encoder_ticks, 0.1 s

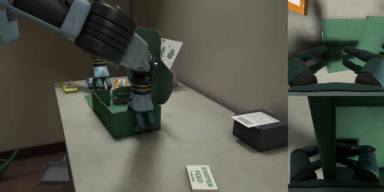R joints 64 28 -96 84 70 -72 -34, 444 -104 4, -5 -1 -100, -9 100 -1, 3, tips 19 -14 108, 19 5 108, -19 5 107, -19 -14 108. L joints 80 62 -121 100 -95 45 -46, 408 283 3, 2 -17 -98, 9 -98 17, 32, tips 19 23 109, 19 -26 110, -19 -26 110, -19 23 109. Torso joints 744. Base. Camera 193 -816 391, 33 88 -33, 94 -35 1
2777,2365,951,3007,2849,1228,1660,3,19,-14,108,19,5,108,-19,5,107,-19,-14,108,2964,2749,668,3189,966,2559,1524,32,19,23,109,19,-26,110,-19,-26,110,-19,23,109,744,0,0,2048

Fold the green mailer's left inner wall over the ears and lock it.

2770,2360,951,2989,2859,1232,1646,0,19,-2,99,19,-10,93,-19,-10,93,-19,4,91,2991,2763,678,3226,964,2593,1543,30,19,22,109,19,-23,109,-19,-22,109,-19,23,109,744,0,0,2048
